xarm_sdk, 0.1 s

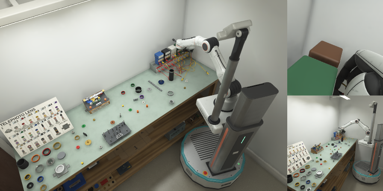R 851 10 930, 35 -8 -93, 34 -92 20, 0, tips 25 54 154, 26 79 157, 9 64 90, -15 61 80, -31 59 73. Base. Camera -786 791 2110, 69 -11 -72, -23 -97 -7
arm.set_servo_cartesian([851.1, 9.7, 929.6, 167.7, -17.0, 24.0])
arm.set_gripper_position(0)
arm.move_thumb(24.7, 54.2, 154.0)
arm.move_index(25.9, 79.4, 156.5)
arm.move_middle(9.4, 64.2, 89.5)
arm.move_ring(-14.7, 61.1, 79.9)
arm.move_little(-31.4, 59.0, 72.6)
base.move(0.0, 0.0, 0.0)

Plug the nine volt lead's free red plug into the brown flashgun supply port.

arm.set_servo_cartesian([857.7, 12.8, 930.6, 167.6, -17.0, 24.3])
arm.move_thumb(29.1, 75.9, 141.2)
arm.move_index(30.8, 58.6, 143.6)
arm.move_middle(9.4, 63.5, 89.4)
arm.move_ring(-15.2, 61.3, 79.6)
arm.move_little(-30.3, 59.2, 72.3)
base.move(0.1, 0.1, 0.0)
